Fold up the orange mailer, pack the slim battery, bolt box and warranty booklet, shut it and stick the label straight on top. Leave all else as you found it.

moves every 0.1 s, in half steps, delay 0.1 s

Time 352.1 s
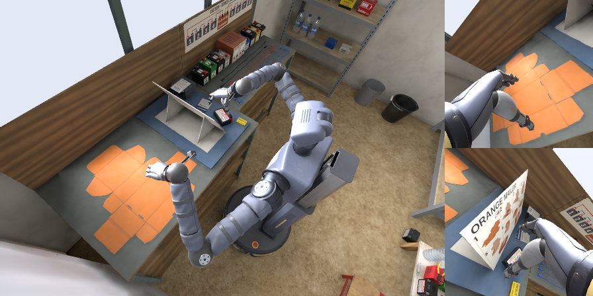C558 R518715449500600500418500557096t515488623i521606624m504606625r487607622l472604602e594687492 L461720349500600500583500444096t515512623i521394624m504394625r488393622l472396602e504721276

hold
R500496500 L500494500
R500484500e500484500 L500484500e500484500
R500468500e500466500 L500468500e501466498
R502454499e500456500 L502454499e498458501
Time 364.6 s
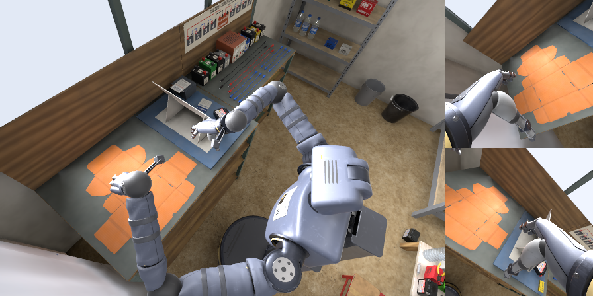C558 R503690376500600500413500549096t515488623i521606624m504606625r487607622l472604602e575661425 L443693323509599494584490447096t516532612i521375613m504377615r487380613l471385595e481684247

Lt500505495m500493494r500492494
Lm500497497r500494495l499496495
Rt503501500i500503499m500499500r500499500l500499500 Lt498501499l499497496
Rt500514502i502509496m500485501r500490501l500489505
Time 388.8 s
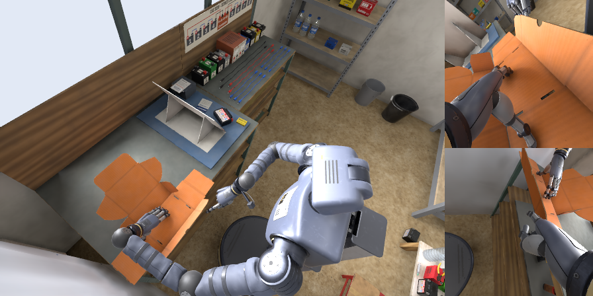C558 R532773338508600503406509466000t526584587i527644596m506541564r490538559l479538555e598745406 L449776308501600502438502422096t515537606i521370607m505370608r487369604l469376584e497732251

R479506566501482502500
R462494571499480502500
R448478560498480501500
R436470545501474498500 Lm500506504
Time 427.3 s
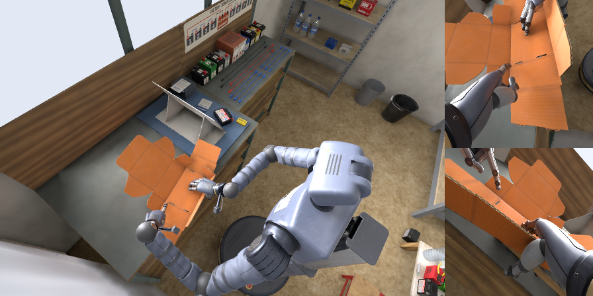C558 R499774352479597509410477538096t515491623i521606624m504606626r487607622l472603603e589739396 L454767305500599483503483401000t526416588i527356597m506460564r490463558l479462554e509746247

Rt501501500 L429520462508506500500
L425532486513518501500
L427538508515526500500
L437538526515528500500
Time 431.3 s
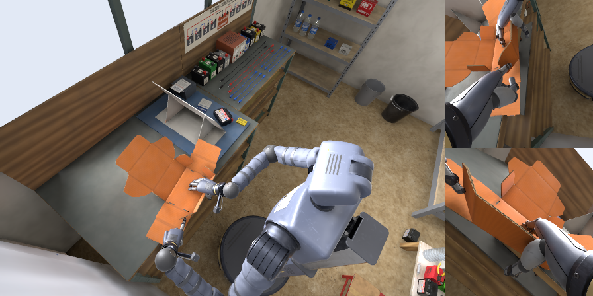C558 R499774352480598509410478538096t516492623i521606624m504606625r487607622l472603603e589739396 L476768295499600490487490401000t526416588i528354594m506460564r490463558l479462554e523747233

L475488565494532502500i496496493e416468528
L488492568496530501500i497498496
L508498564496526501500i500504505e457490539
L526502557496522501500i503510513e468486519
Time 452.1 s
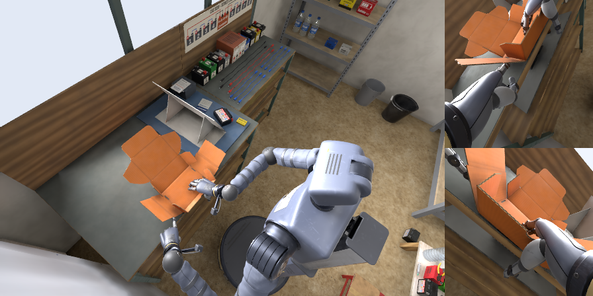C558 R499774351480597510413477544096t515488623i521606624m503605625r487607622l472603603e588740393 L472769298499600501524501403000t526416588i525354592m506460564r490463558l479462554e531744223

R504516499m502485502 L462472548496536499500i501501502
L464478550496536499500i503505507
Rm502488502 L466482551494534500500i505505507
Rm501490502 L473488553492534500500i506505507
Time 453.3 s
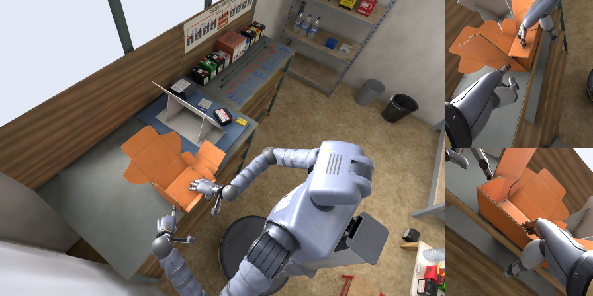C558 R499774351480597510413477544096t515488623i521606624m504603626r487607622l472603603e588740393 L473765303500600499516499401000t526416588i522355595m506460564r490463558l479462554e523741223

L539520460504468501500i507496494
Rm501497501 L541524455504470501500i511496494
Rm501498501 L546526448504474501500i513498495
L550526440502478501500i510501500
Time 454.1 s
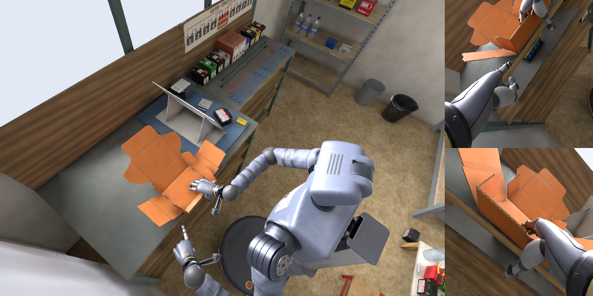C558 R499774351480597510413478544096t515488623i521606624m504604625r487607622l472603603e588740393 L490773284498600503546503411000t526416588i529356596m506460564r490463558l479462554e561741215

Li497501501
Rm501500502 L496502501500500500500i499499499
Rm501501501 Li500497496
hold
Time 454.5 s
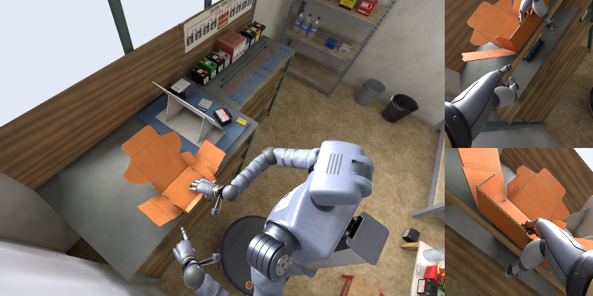C558 R499774351480597510413477544096t515488623i521606624m504604626r487607622l472603603e588740393 L490773284498600503546503411000t526416588i527356597m506460564r490463558l479462554e561741215

Rm501501501 Li500498498
Rm501500501
L499500502
Li500501501
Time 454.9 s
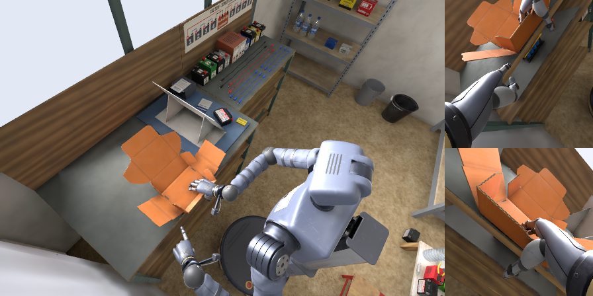C558 R499774351480598510413478544096t515488623i521606624m504608625r487607622l472603603e588740393 L489773284498600503546503411000t526416588i527355595m506460564r490463558l479462554e561741215

Li500502502
Rm500497501
Rm500496501
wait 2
Rm500495502
hold
Rm500494502
Rt500501500
hold
Rm500493502
Rt500501500
hold
Rt500502500m500493502
hold
Rt500503500m500492501
hold
Rt500501500
Rm500492502
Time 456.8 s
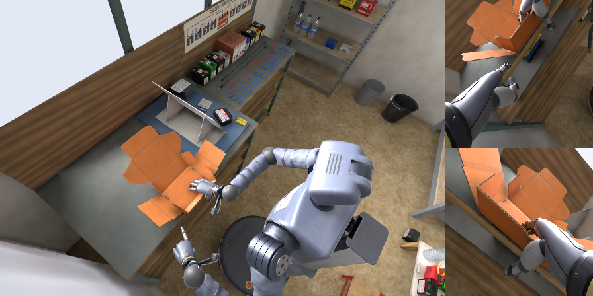C558 R499774351480598510413478544096t516492623i521606624m504607624r487607622l472603603e588740393 L489773284498600503546503411000t526416588i527357597m506460564r490463558l479462554e561741215

hold
hold
Rm500491502
Rm500491502
Rm500491503
Rm500490503
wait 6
Rm500490502
hold
hold
hold
hold
hold
Rm500489502
hold
hold
hold
Rt501500500
Rm499489502
hold
hold
hold
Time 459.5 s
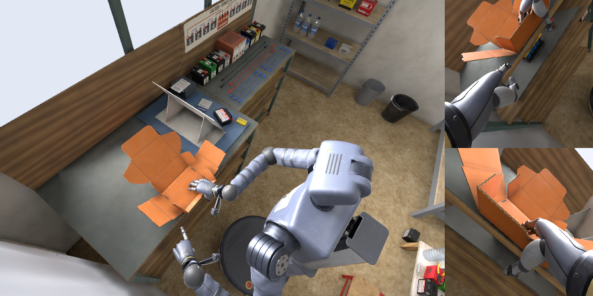C558 R499774351480597510413478543096t515492623i521606624m504607625r487607622l472603603e588740393 L489773284498600503546503411000t526416588i527357597m506460564r490463558l479462554e561741215

Rm500489502
Rt499500500
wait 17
Lt498508510i498510509m500502509r500502510l501503507
Lt491551535i494545528m499482548r499488547l501502533
Rt501500500m500488502 Lt489580537i494541527m498441560r495440562l497476553
Lt491582524i497516512m499430546r497428549l490434541
Lt496561501i499494497m499438510r499432512l492426512
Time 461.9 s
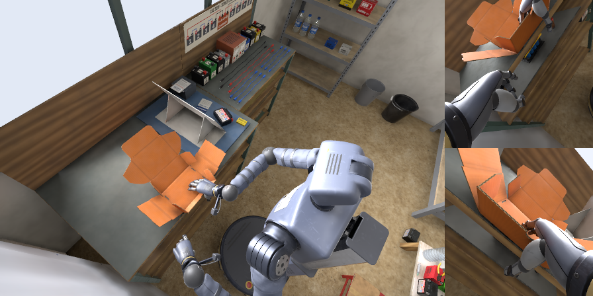C558 R499774351480597510413478543096t516492623i521606624m504607625r487607622l472603603e588740393 L489773284498600503546503411066t516485627i521394624m504414626r487418622l474441608e561741215

Lt500539489i500484489m500464489r501461489l494440483
Lt502532482i500483487m500478486r501474485l498467476
Lt500523485l499482483
Rt499500500 Lt498514489i500494494m500492494
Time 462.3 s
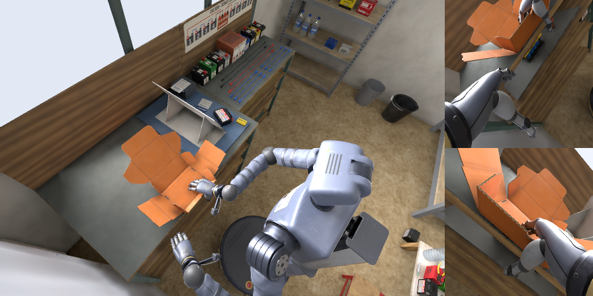C558 R499774351480597510413478543096t516492623i521606624m504606625r487607622l472603603e588740393 L489773284498600503546503411096t517531611i521374611m504376612r488374609l470380589e561741215

Lt498505495i500496496m500493496r500495496l499495494
Lm500495497l499497496
Ll499497497
hold
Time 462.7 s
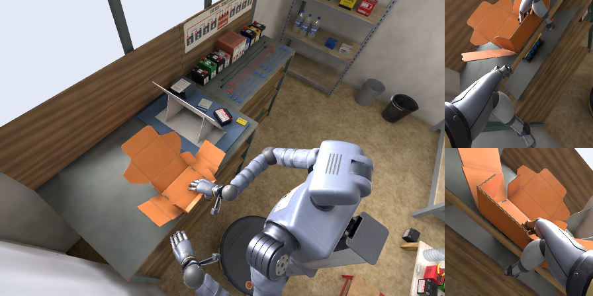C558 R499774351480597510413478543096t515492623i521606624m504606625r487607622l472603603e588740393 L489773284498600503546503411096t515536606i521370607m504370608r488370605l470376585e561741215

hold
hold
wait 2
L475494513509496487500
L452484528516490475500e427522521
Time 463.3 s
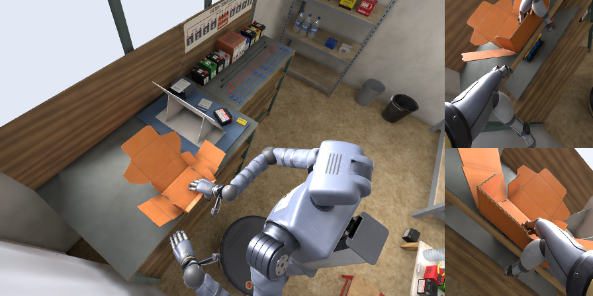C558 R499774351480597510413478543096t515492623i521606624m504607625r487607622l472603603e588740393 L489773284500600504547503412096t515536606i521370607m504370608r488369605l469375583e558742215

Rt500498500m500488502 L438480532519488470500e414522528
Rt500497500 L440482531520490469500
Rt500497500 L444482530520490469500
L445482532520488469500
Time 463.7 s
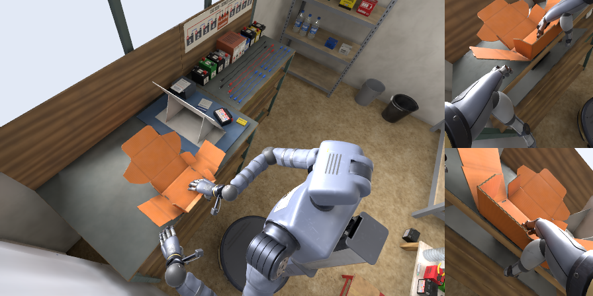C558 R499774351480597510413478543096t515490623i521606624m504606625r487607622l472603603e588740393 L477768292521596519554505416096t515536606i521370607m504370608r488369605l469375583e540746221

L443482533520488469500
L442482531519488470500
Rt500501500 L444484530519488472500
Rt500502500 L447484532521488471500
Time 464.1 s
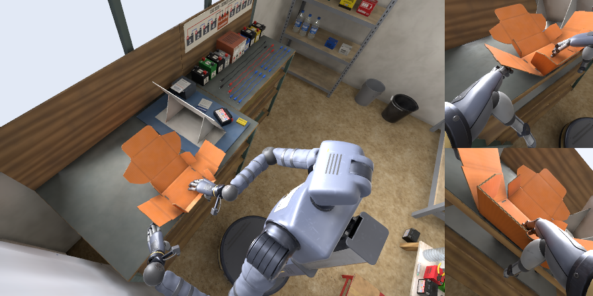C558 R499774351480597510413478544096t515489623i521606624m504606625r487607622l472603603e588740393 L466764299540584536563503422096t515536606i521370607m504370608r488369605l469375583e526746229

L445484532520490469500
Rt500499500 L448486529517490472500
Rt500498500 L467492517510492485500
Rt500498500 L490498507
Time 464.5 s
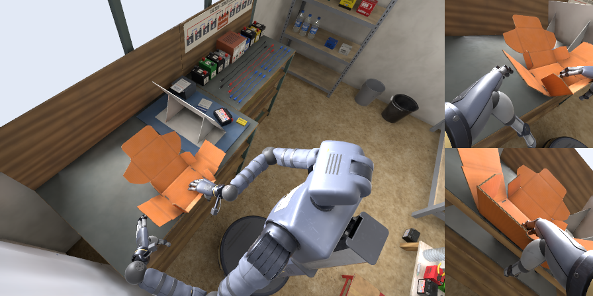C558 R499774351480597510413478544096t515489623i521606624m504606625r487607622l472603603e588740393 L455760306553568550569500427096t515536606i521370607m504370608r488369605l469375583e517746236

Rt500499500 L499500502500500500500
hold
hold
hold
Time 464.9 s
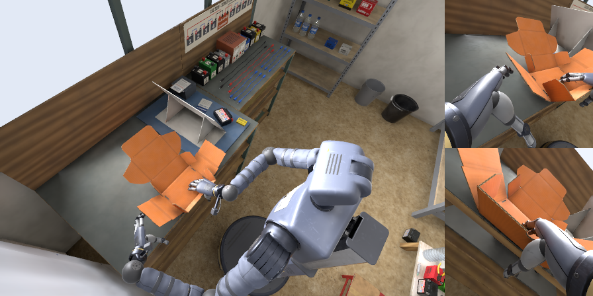C558 R499774351480597510413478544096t515488623i521606624m504606625r487607622l472603603e588740393 L455760306553568550569500427096t515536606i521370607m504370608r488369605l469375583e517746236

Rm499489502 L500502500
hold
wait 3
Li501506506m500505507r496501503l493502502
Lm501504506r496499502
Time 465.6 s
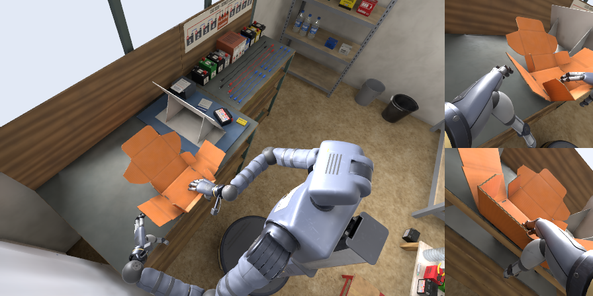C558 R499774351480597510413478543096t515488623i521606624m504606625r487607622l472603603e588740393 L455760306553568550569500428096t515536606i522371608m504370609r487369605l468375584e517746236

Li501506506m501502505r496498501
Li500506505m500497501r498496498l498500500
Li500506505m500495500r499495497
Rm500489502 Li499507505m500495499r500495497
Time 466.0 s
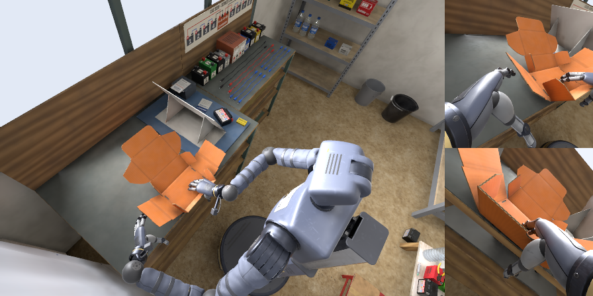C558 R499774351480597510413478543096t515488623i521606624m504606625r487607622l472603603e588740393 L455760306553568550569500428096t515536606i522379616m504370614r483366605l462377585e517746236

Li499507505m500494499r500496498
Li499507504m500494498r500496498
Li500507504m500494498r500496497
Li500510504m500494497r499496497
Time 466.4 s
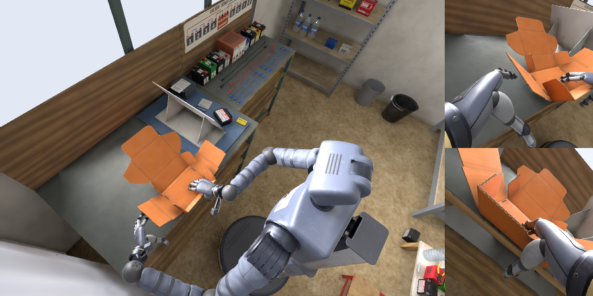C558 R499774351480597510413478543096t515488623i521606624m504606625r487607622l472603603e588740393 L455760306553568550569500428096t515536606i521387621m504362612r483360602l462377585e517746236

Li500509504m500494498r499495496
Lm500495497
Lm500495497
Rm500489503 Lm500494496
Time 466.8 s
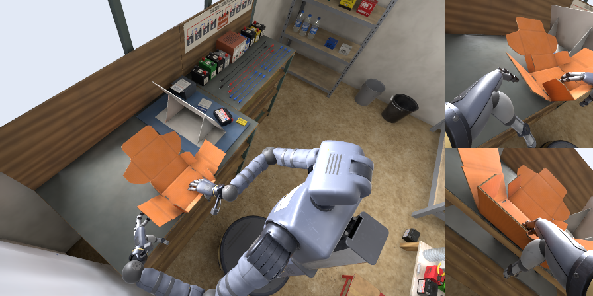C558 R499774351480597510413478543096t515488623i521606624m504606625r487607622l472603603e588740393 L455760306553568550569500428096t515536606i521396625m504355609r482355597l462377585e517746236

hold
L496502501m500495496
Lm500496496
Rm500489502
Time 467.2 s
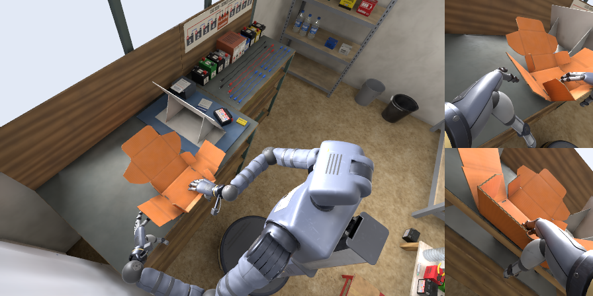C558 R499774351480597510413478543096t515488623i521606624m504606626r487607622l472603603e588740393 L455760306553568550569500428096t515536606i521396625m504348604r482355598l462377585e517746236

hold
hold
Rm500490501
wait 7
L471516531512504492500
L443530557525508485500
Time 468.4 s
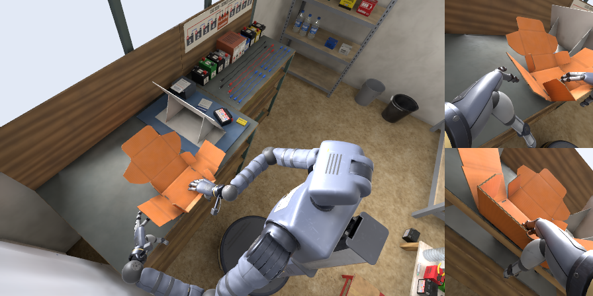C558 R499774351480597510413478543096t515488623i521606624m504607625r487607622l472603603e588740393 L454760307554567551569500427096t515536606i521397625m504347602r482355598l462377585e514746239

L434534568528508482500
Rm500489502 L438532567526506482500
L449526570517508487500
L455520577507512494500
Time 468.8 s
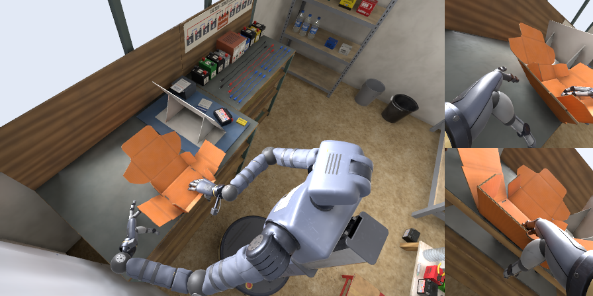C558 R499774351480597510413478544096t515488623i521606624m504606625r487607622l472603603e588740393 L441766322565548559564507424096t515536606i521397625m504347602r482355598l462377585e499741260

L470514579500514500500
L492510575497516503500
L513508567494518502500l498501500
L526506561494516502500l496501499
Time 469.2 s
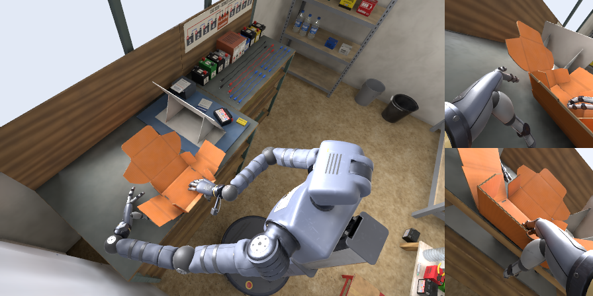C558 R499774351480597510413478544096t515488623i521606624m504607625r487607622l472603603e588740393 L438768338572547551554507416096t515536606i521397625m504347602r482355598l463376584e488729276

L531502550497512497500l495501500
L528496534500506485500l494502501
L523490516504498476500l495503504
L523488500508492469500l496505506
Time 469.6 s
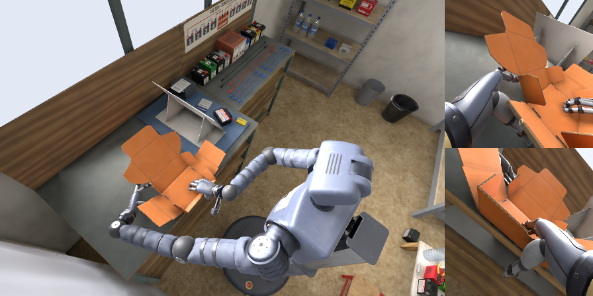C558 R499774351480598510413478543096t515488623i521606624m504607625r487607622l472603603e588740393 L444767347578544546549505413096t515536606i521397625m504347602r482355598l460375582e490731280

Rm500489503 L526484491512490468500l498504506
L534482482517488472500l500504506
L531484483515488481500l503503505
L514490490l504500500
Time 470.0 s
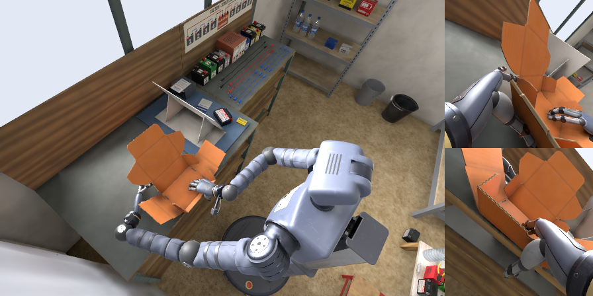C558 R499774351480597510413478544096t515488623i521606624m504606626r487607622l472603603e588740393 L450762345580524555556504417096t515536606i521396625m504347602r482355598l459379588e500743274

Li500502501l502498497
Ll500496495
Rm500489502 Li500503501
Ll499496495
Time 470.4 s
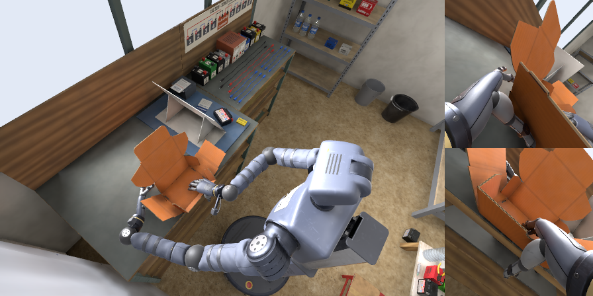C558 R499774351480597510413478544096t515488623i521606624m504606626r487607622l472603603e588740393 L451761345579521557558504418096t514536606i521398625m504347602r482355598l462379589e500743274

Li501500500l499496495
Li500499499l499496495
Rm500489501 Li500497499
L500502500i500493498l499499498
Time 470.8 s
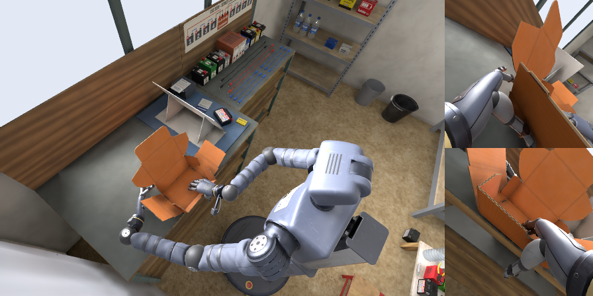C558 R499774351480597510413477544096t515488623i521606624m504606626r487607622l472603603e588740393 L451761345579521557558504418096t514536606i521398626m504347602r482355598l462376584e500743274

Li500492497
Li500498499l500501501
Rm500490502 Li500503501l501501502
Li500507503
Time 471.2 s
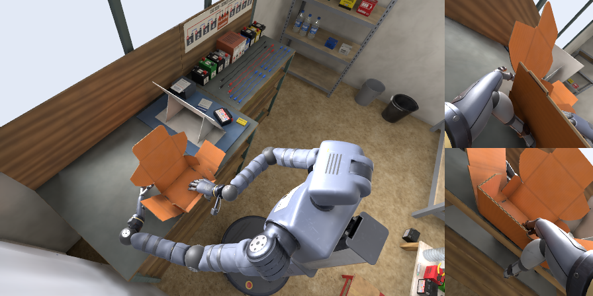C558 R499774351480597510413478544096t515488623i521606624m504606625r487607622l472603603e588740393 L451761344579521557558504418096t514536606i521393623m504347602r482355598l461376584e500743274

Li501508503
Rt500500499 Li501508503
Li500508502l499499499
Rt500501500 Li500504501
